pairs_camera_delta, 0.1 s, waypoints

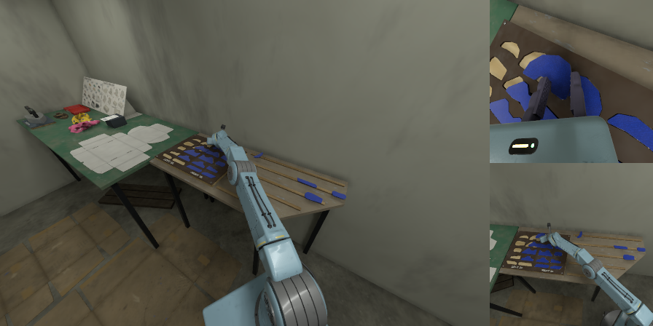R -171 -137 1088, -20 -3 98, 98 0 20, 33. Head -26 38. Camera 619, 0 -79 -62

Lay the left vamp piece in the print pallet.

position x=+0 y=+2 z=+3 rotation rx=+1.6 ry=+0.7 rz=-2.7 grip=-2
